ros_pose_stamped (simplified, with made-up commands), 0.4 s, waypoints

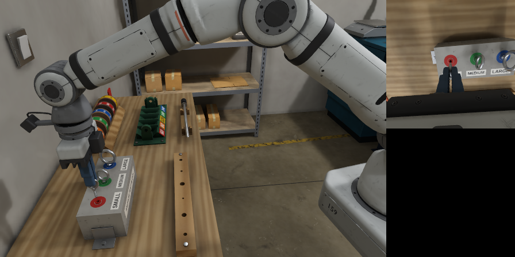R 712 -183 152, 1 0 -100, -17 -99 0, 4. Base. Camera 588 312 535, -20 -84 -50, -97 25 -4
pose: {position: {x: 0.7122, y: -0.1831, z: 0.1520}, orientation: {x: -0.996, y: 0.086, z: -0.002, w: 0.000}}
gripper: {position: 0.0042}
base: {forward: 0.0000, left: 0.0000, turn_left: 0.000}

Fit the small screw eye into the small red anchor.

pose: {position: {x: 0.7118, y: -0.1836, z: 0.1387}, orientation: {x: -0.996, y: 0.086, z: -0.002, w: 0.000}}
gripper: {position: 0.0000}
base: {forward: 0.0002, left: 0.0000, turn_left: 0.000}
